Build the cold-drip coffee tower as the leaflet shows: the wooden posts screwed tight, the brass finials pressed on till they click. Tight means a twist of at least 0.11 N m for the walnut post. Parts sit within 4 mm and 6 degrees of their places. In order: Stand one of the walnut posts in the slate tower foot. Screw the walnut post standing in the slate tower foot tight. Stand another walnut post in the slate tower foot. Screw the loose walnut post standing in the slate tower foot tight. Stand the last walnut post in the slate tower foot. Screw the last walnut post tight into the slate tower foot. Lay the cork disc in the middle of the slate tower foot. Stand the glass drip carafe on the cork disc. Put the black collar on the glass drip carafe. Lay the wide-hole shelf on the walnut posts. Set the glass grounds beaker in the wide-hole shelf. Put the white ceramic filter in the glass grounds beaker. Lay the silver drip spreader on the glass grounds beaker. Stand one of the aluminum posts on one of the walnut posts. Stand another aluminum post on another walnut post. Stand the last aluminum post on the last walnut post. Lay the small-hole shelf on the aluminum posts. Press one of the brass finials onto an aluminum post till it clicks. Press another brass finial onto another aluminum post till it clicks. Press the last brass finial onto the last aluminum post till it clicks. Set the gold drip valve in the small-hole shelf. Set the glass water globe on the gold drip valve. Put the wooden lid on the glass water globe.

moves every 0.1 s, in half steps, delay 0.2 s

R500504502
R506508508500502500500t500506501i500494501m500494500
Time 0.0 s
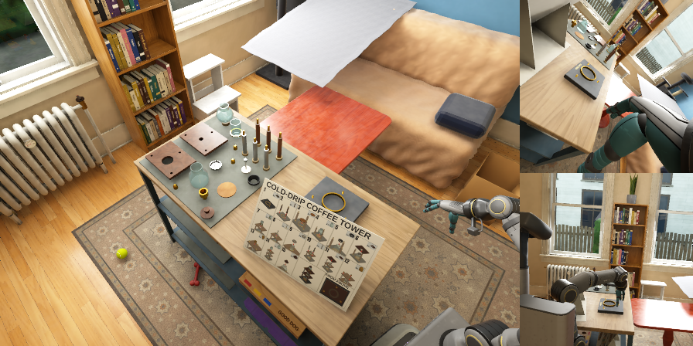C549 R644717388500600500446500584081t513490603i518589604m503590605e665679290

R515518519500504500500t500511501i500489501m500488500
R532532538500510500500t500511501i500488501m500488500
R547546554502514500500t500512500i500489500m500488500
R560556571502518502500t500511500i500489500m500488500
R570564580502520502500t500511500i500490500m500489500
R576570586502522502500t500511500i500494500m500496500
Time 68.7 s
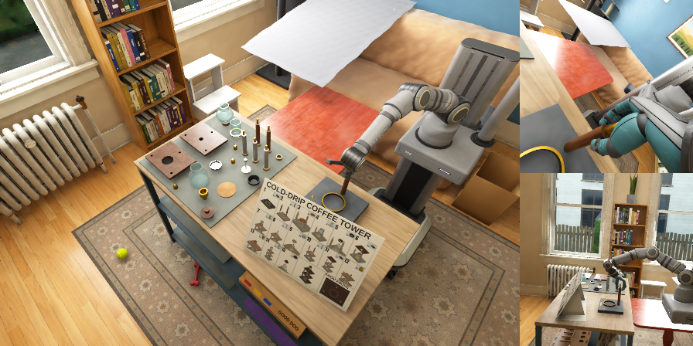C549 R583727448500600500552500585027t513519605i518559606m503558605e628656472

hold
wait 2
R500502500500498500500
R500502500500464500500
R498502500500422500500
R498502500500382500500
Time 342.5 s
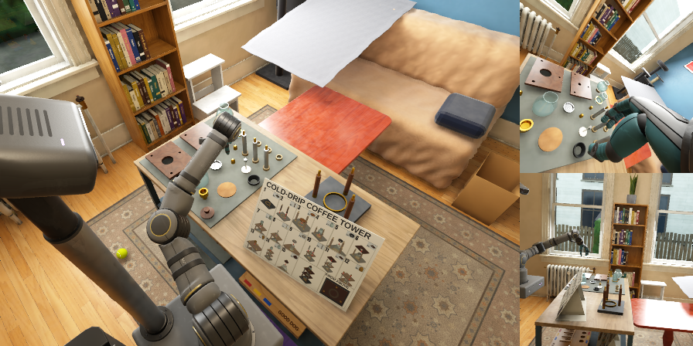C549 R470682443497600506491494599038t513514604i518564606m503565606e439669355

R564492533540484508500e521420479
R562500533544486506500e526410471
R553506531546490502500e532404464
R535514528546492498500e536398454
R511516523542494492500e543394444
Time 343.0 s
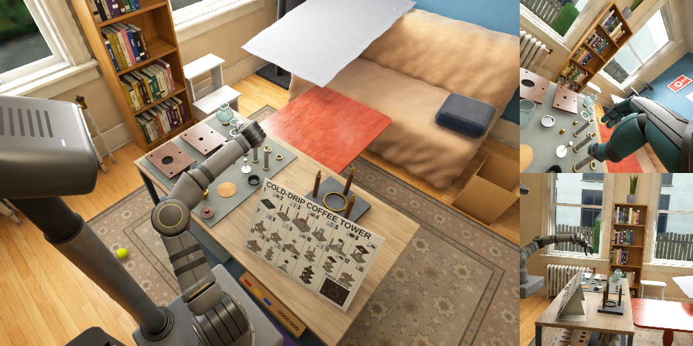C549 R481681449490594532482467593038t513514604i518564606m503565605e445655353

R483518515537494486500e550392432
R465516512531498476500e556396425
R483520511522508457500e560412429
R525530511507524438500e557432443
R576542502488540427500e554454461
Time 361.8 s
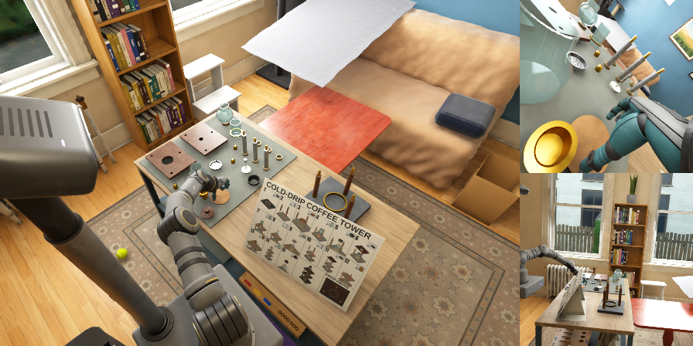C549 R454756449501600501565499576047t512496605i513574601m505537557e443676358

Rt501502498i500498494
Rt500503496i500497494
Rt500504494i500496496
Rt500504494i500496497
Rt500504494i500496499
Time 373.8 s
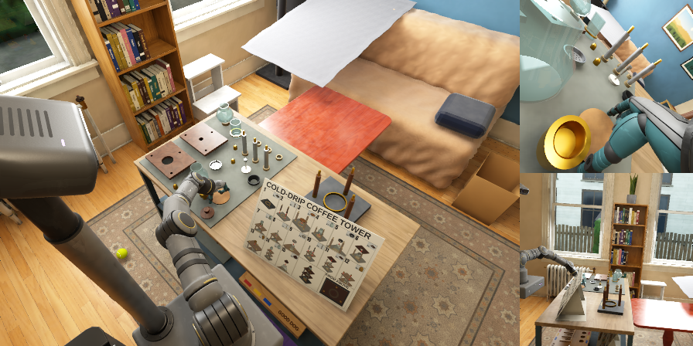C549 R452761447501600501573499569060t513490603i513587605m505537562e441681358

hold
Ri500503499
Rt501501501
Rt502502501i501504499
hold
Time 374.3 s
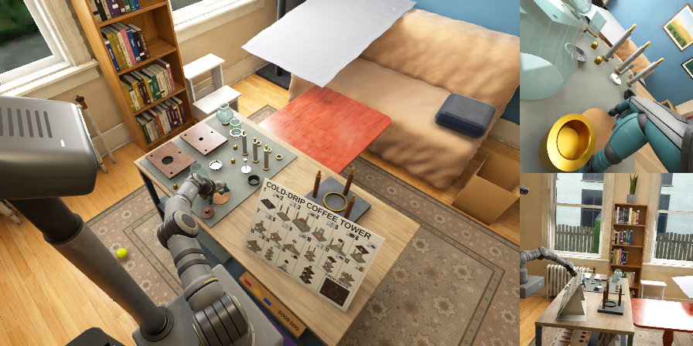C549 R452761447500600501573499569061t512488603i512588604m505537562e442682359

hold
R498514502
R496514500t502503501
Rt503503501
hold
Ri500499500
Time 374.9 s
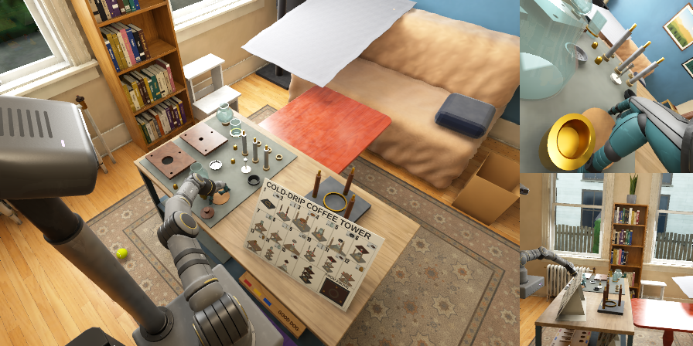C549 R452761447500600501573499569062t512489603i513591603m505537562e442681358

hold
hold
Rt501509501i499495502
R498516502t501510499i500494501
hold
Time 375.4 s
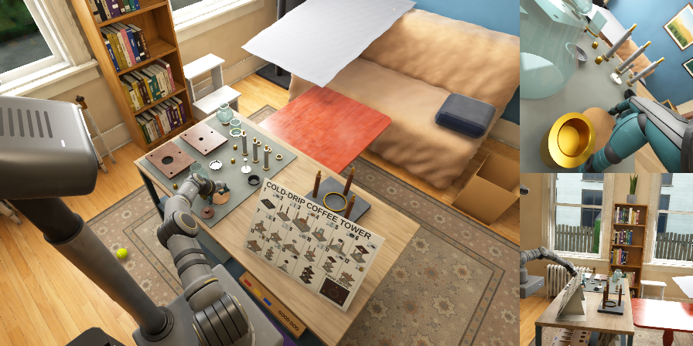C549 R452761447500600501572499569060t512490603i513588604m505537562e442681358

Rt501510496i500495501
Rt501510501i500493502
Rt500513503i500486503m500500498
Rt501517504i501478504m500500497
Rt500519502i501477503
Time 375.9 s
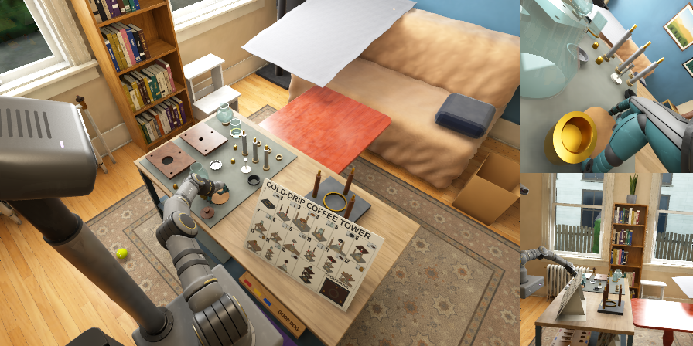C549 R452761446500600501572500569054t513496603i512587604m505537562e441681358

Rt500520501i501479503m500500497
Rt500521501i501480502
Rm500500497
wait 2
Rt499516501i500484503m500500498
Rt499512501i500486503m500500498
Rt499510500i500488502m500500498
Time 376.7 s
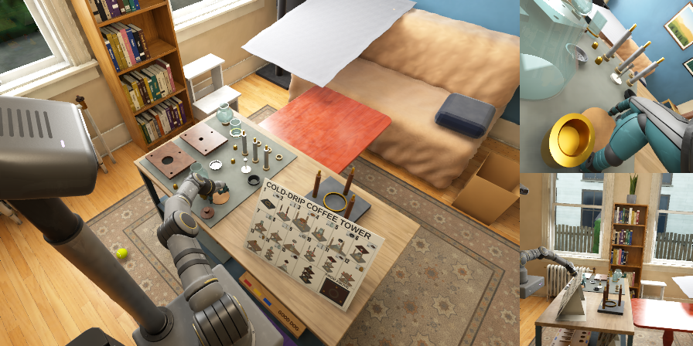C549 R452761446499600500572500569053t513496604i513586605m505537556e442681359

Rt499508500i501489502m500500498
Rt499507500i501490502
R500516504
R500504502t499506500i500491502m500500501
R500490504t499505500m500500502
R502476504
R500468506m500500502
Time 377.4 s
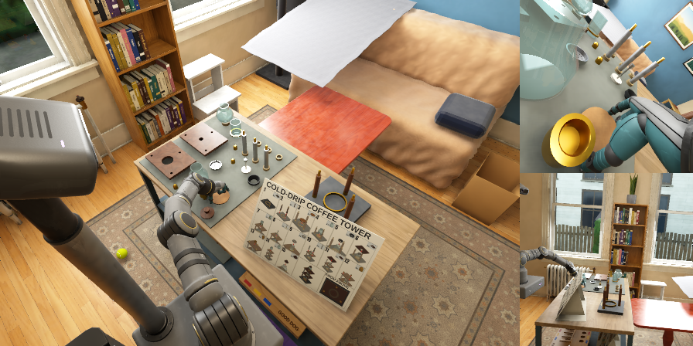C549 R452761446499600500573500569053t513497604i513588604m505537554e441680358

R500474504t499504500i500491502m500500502
R498488504500500498500
R500498504
hold
hold
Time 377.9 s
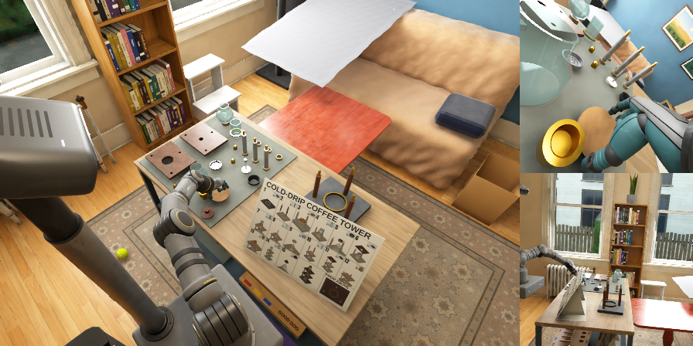C549 R452756446501600501573499569053t512497604i513588604m505537557e440677357

R514492503500504500500
R528476499500510500500t500503500m500500501
R552452497500516500500i500492502
R571434492500522500500
R587420488500526500500m500500501
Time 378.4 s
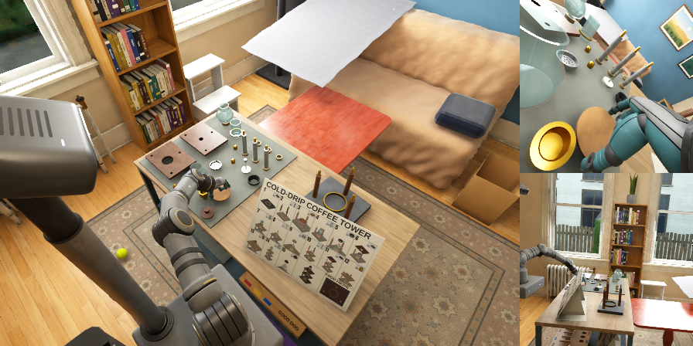C549 R455752445501600501575498566053t512497604i513588604m505537558e441674357

R595412487498530500500
R599408485498530500500
R601406485498532500500i499493502m500500501
R601404485500532500500
R603404485500532500500
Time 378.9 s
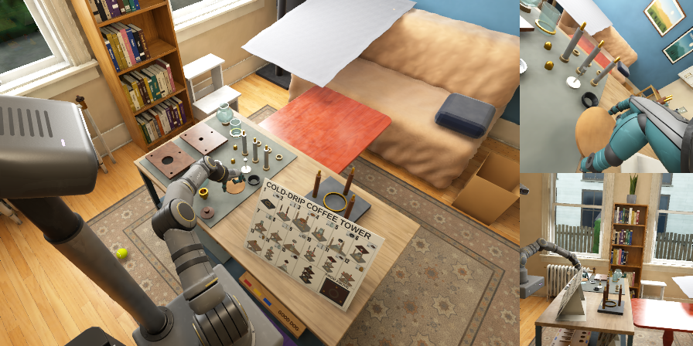C549 R473735442501600501586499550053t512497604i513588604m505537559e445661356

R601404485498530500500
R603406485498530500500
R601406485498532500500
R601406485500532500500
R601404481500532498500
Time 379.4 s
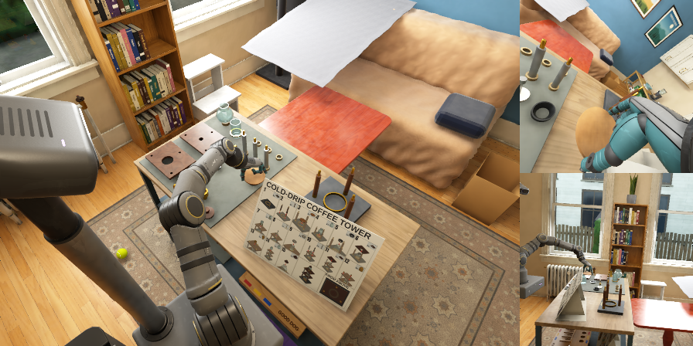C549 R494715438501600501595499531053t512497604i512588604m505537559e453653355

R601406475498532498500
R600408465498532500500
R597414453498532500500
R591420439500532500500i501493502
R588424428500532500500
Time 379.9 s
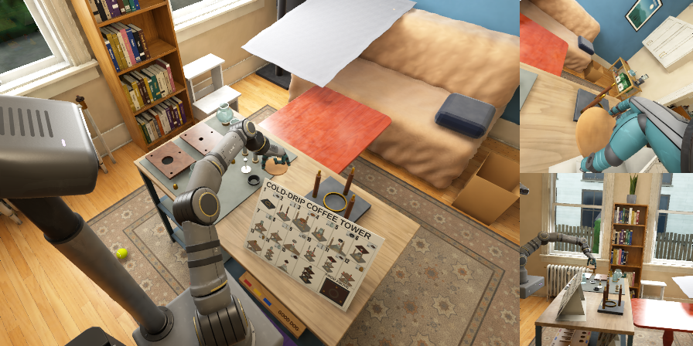C549 R514696432501600500600499509053t512497604i512588604m505537559e462648355

R584430418500532500500e510450460
R585436412498534500500
R587442408498534500500
R587448406498536500500
R591454407500538500500
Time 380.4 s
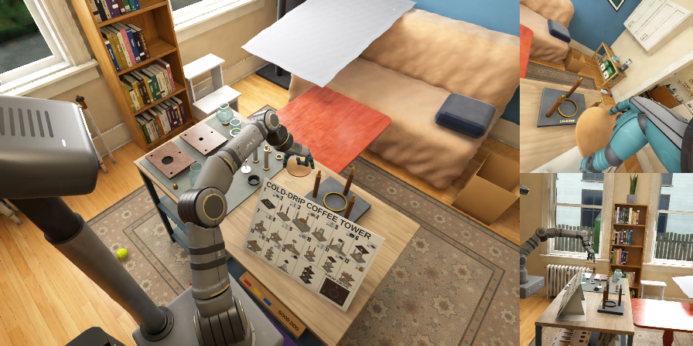C549 R531682415501600500599499487053t512497604i513588604m505537559e466640350

R593458407500542500500
R586466416500540500500
R578472426498536500500
R559480445498528500500
R542486464498520500500
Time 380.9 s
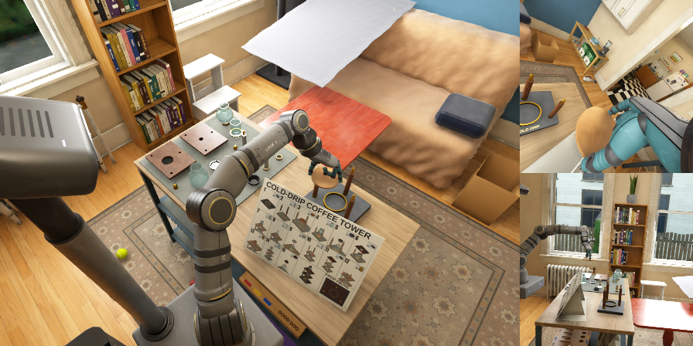C549 R548673397500600501592500461053t512497604i513588604m505537559e472637347

R525494483
R512498495
hold
hold
hold
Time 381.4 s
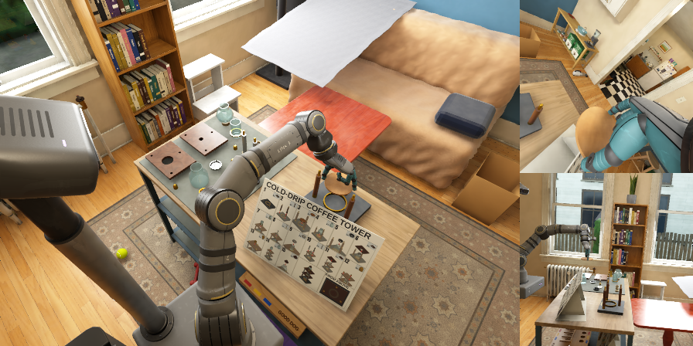C549 R553671391500600500588500453053t512497604i513588604m505537559e475637347

hold
hold
hold
R502500506
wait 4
B499497504
B497493510
B495487518
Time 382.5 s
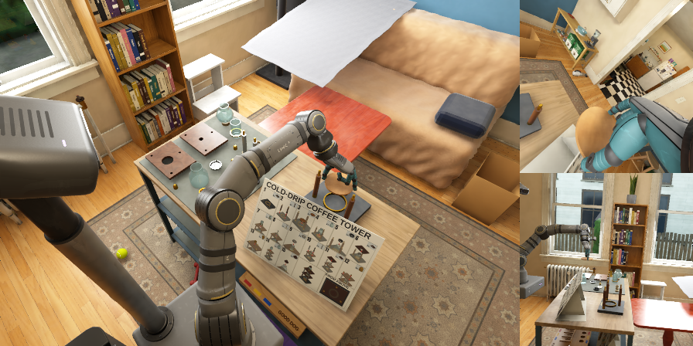C549 R553671391500600500589500454053t512497604i513588604m505537559e476637347

B493482526
B491476534
B489471541
R512504505500500500500 B488466548
B486462556
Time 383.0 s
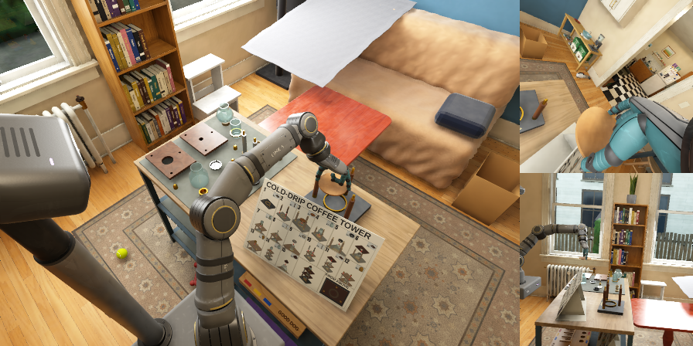C549 R546671390501600500592499461053t512497604i513588604m505537559e475637338

R514502505 B485457563
B484453569
R506498502 B483449574
B482446578
B481443581
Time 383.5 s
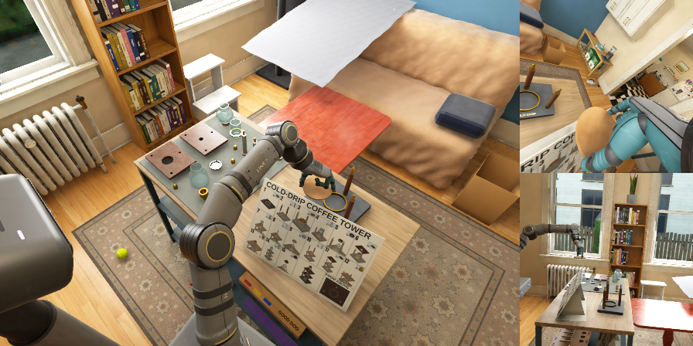C549 R534671386501600500598499481053t512497604i513588604m505537559e475637319

B479440584
R504502500 B478439587
B477438589
B478437590
B478436591
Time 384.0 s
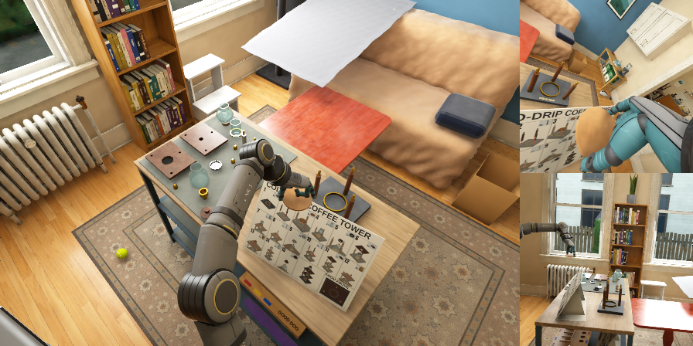C549 R519671374501600500599499510053t512497604i513588604m505537559e481636292

B479436591
B479437590
R502502504 B479438588
B479440586
B480442583
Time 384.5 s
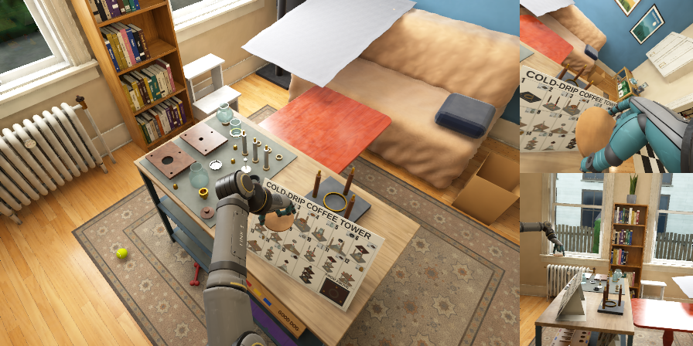C549 R506671358501600501591499541053t512497604i513588604m505537559e496636268

B481444580
B482447575
B483451570
B484456564
B486458559
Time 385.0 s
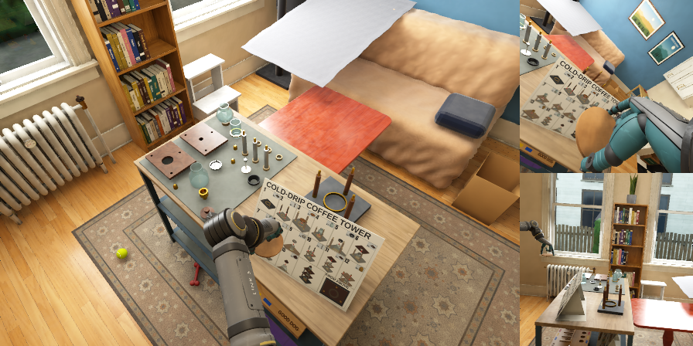C549 R500671340500600501576499564053t512497604i513588604m505537559e514636251

B487463552
B488469545
B490475537
B492480530
B494485522
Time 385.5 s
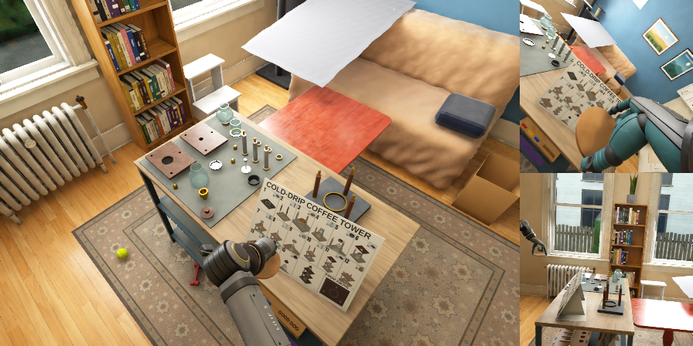C549 R498671328500600501563499578053t512497604i513588604m505537559e528636241

B496491514
B498496506
B500495503
B502487504
B503476508
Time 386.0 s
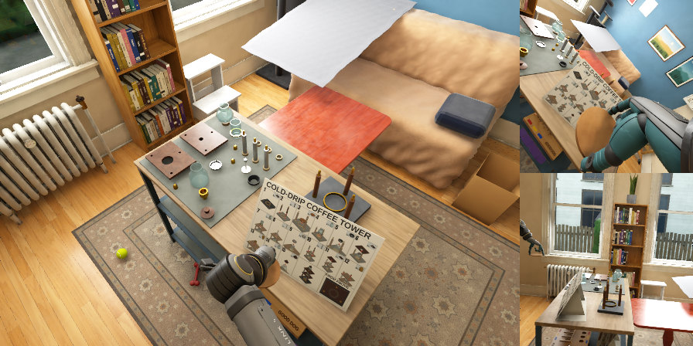C549 R498671324500600501559499581053t512497604i513588604m505537559e532636240

B505466511
B507457515
B508449518
B509442521
B510436522
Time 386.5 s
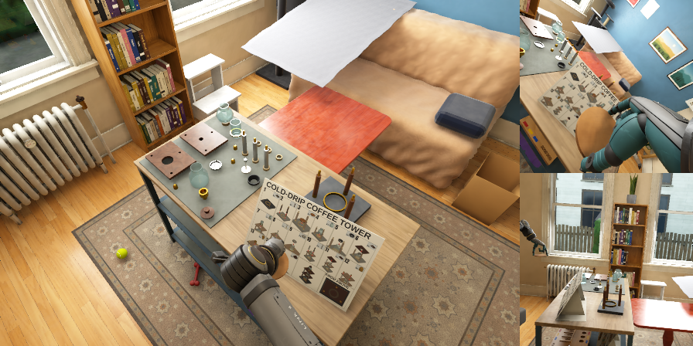C549 R505671332500600501556499583053t512497604i513588604m505537559e545635250

B511431524
B512428525
B512426526
B512426526
B512427526
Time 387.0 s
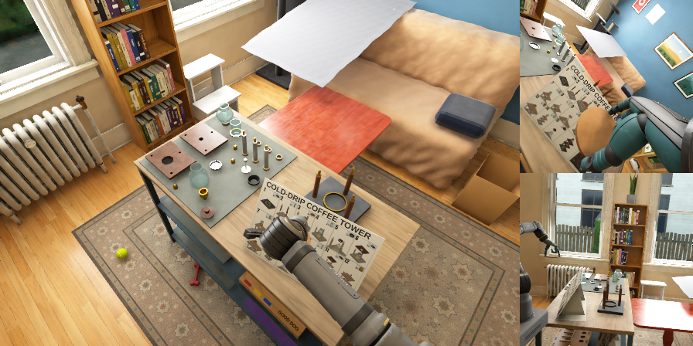C549 R521671348500600501549499587053t512497604i513588604m505537559e568636271

B512430525
B511434524
B510439521
B508446519
B507454516
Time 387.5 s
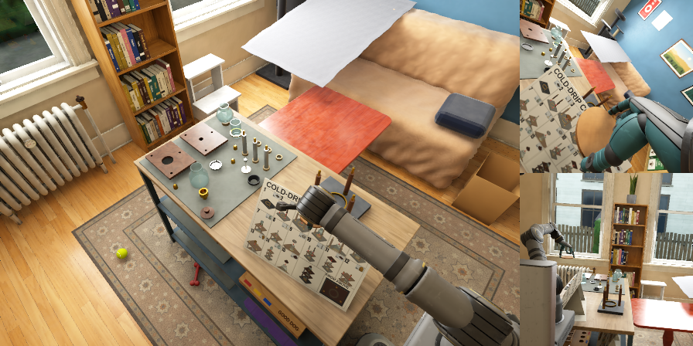C549 R536671367500600501541499591053t512497604i513588604m505537559e588636293

B505464513
B504473509
B503483506
B502491503
B504488501
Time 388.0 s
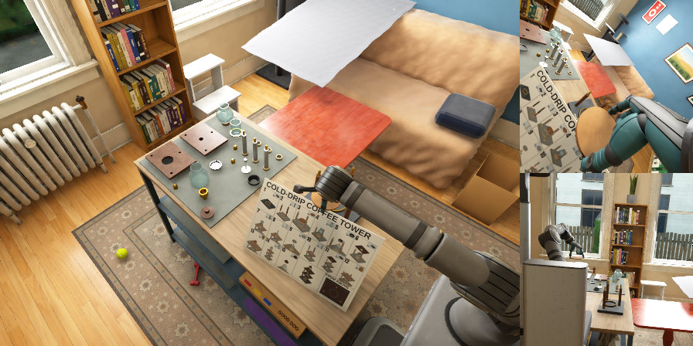C549 R544671378500600501536499593053t512497604i513588604m505537559e598636305

B508476501
B514461502
B516453503
B516454502
B513464502
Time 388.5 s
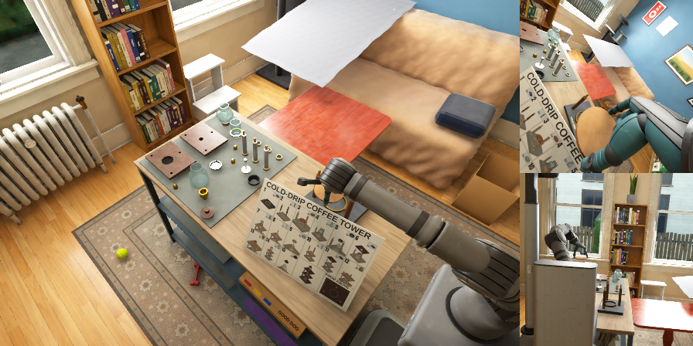C549 R548671389500600501536499593053t512497604i513588604m505537559e604635319

B508480501
hold
hold
R500502496
hold
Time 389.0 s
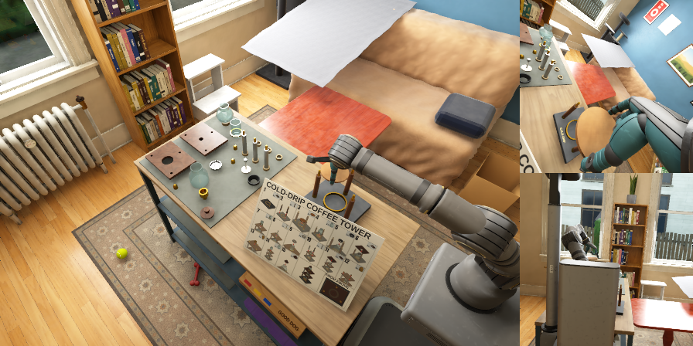C549 R552671401500600501535499594053t512497604i513588604m505537559e608636328

hold
hold
R516516503
R532534504
R556558505
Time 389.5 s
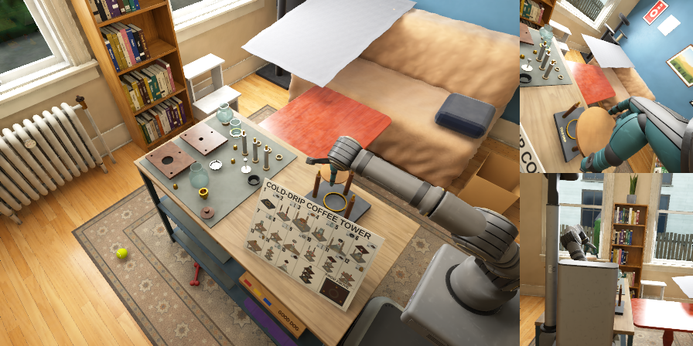C549 R552671400500600501535499594053t512497604i513588604m505537559e608635328

R574580508
R577600518500502500500
R571616528500504500500
R546626544500506500500
R521628559500508500500
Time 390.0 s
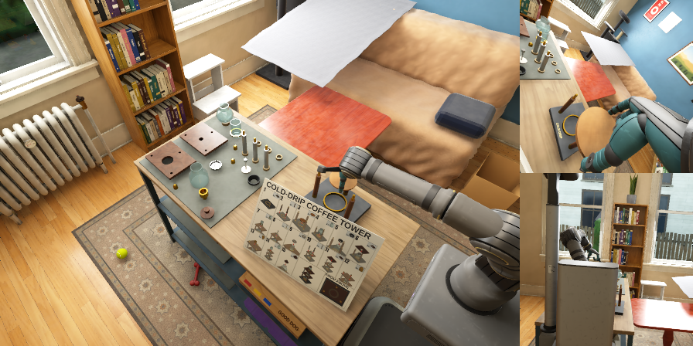C549 R563684402500600501536499593053t512497604i513588604m505537559e614631323

R494626572500510500500
R478624579500512500500
R476624581500516500500
R484626581500520502500
R500628578500528502500
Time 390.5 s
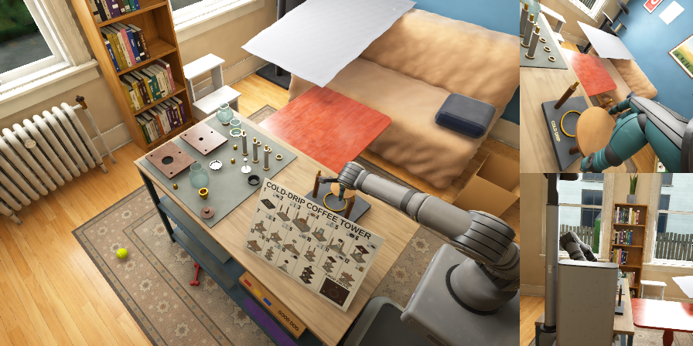C549 R565708414501600501541499591053t512497604i513588604m505537559e601642331

R516630573500534502500
R535630568500540502500
R543626562500542502500
R543616550500538502500
R536604538500530502500
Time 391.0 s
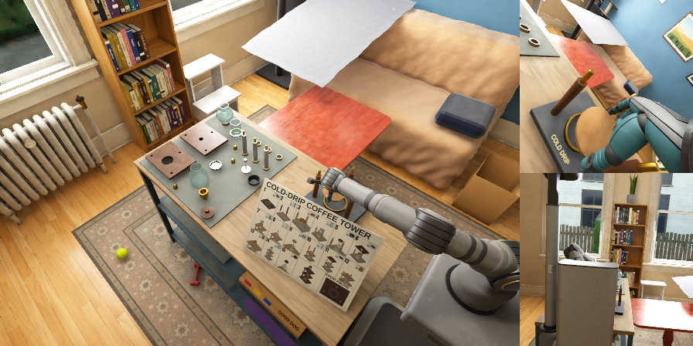C549 R567733428501600500560499580053t512497604i513588604m505537559e591660345

R523586523500518502500
R513566513
R506540506
R502522502
hold
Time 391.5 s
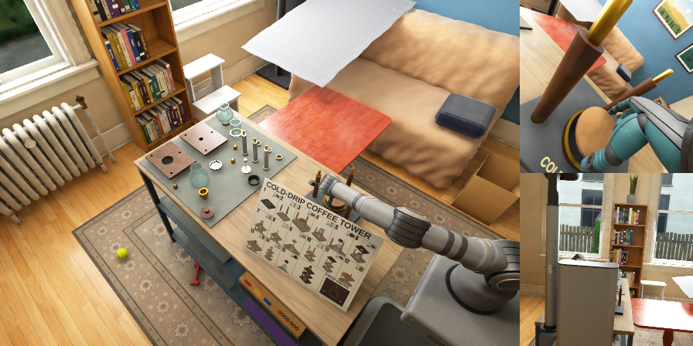C549 R573751435500600500572500569053t512497604i513588604m505537559e590671353

hold
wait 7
R504500500
R506500502
hold
R504502502
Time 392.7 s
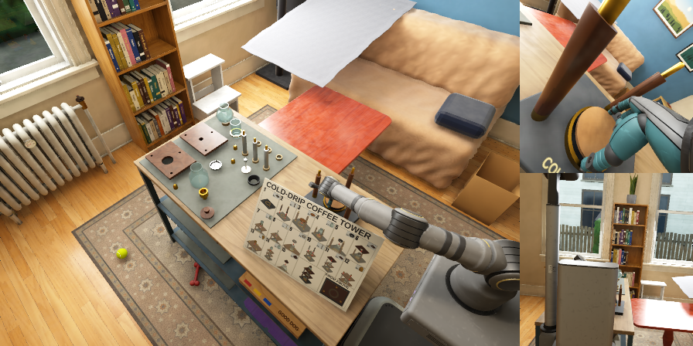C549 R573753435500600500572500569053t512497604i513588604m505537559e589672353

hold
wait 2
R500504500
R498508500
R496512500
R496514500
